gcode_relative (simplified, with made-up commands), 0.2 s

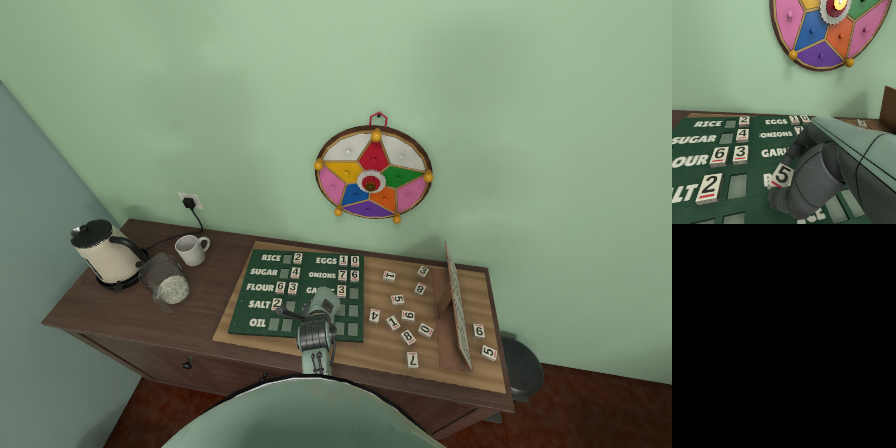R 539 -66 87, 35 29 -89, 65 -76 1, 21, tips 20 29 148, 20 84 150, 8 54 76, -13 51 67. Base. Head -16 49. Camera 105 -22 968, 63 -19 -75, -28 -96 0

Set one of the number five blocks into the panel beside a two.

G91 G1 X13.0 Y16.0 Z-0.6 A0.0 B0.0 C10.5 S6.1
